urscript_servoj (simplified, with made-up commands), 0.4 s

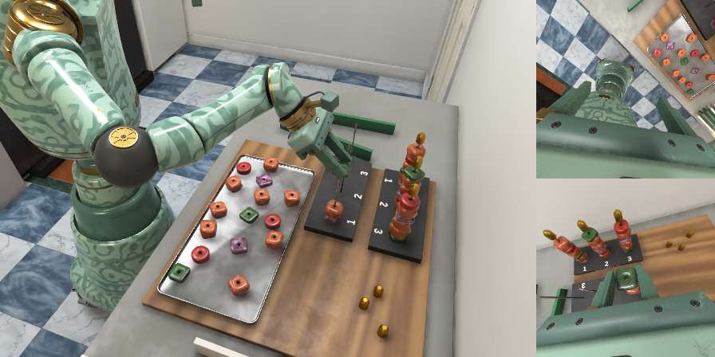R joints 67 62 -65 103 61 -90 -81, 587 -424 1010, 61 -35 -71, -50 -87 -1, 35. L joints 132 1 -87 88 164 -115 127, 342 -67 1237, 0 0 -100, 0 -100 0, 110. Torso joints 346. Base. Camera 340 -984 1539, 12 71 -69, 98 -17 0
right: servoj([1.1729, 1.0865, -1.1287, 1.8035, 1.0694, -1.5762, -1.4067])
right: rq_move(175)
left: servoj([2.3074, 0.0210, -1.5261, 1.5383, 2.8615, -2.0072, 2.2194])
left: rq_move(0)
set_torso([0.346])
set_base([0.000, 0.000, 0.0000])

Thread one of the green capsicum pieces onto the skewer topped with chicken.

right: servoj([1.1198, 1.0669, -1.1998, 1.7549, 0.9481, -1.4574, -1.3794])
right: rq_move(178)
left: servoj([2.3057, 0.0209, -1.5265, 1.5386, 2.8598, -2.0062, 2.2189])
set_base([0.000, 0.000, 0.0001])
